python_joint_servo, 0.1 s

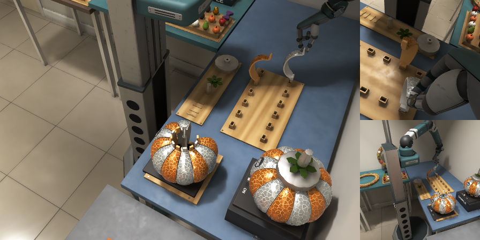R joints -27 65 78 65 -135, 494 181 198, 19 -38 -91, -95 15 -26, 0, tips 15 39 124, 16 55 126, 6 44 63. Torso joints 935. Base. Camera 419 -863 978, -23 56 -79, 92 38 0
arm.servo_j([-0.467, 1.133, 1.360, 1.142, -2.360])
arm.gripper.move(0.000)
arm.move_thumb(0.015, 0.039, 0.124)
arm.move_index(0.016, 0.055, 0.126)
arm.move_middle(0.006, 0.044, 0.063)
torso.move(0.935)
base.move(0.000, 0.000, 0.000)

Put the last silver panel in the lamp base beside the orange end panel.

arm.servo_j([-0.487, 1.091, 1.437, 1.111, -2.360])
arm.move_thumb(0.017, 0.049, 0.120)
arm.move_index(0.018, 0.045, 0.121)
arm.move_middle(0.006, 0.045, 0.063)
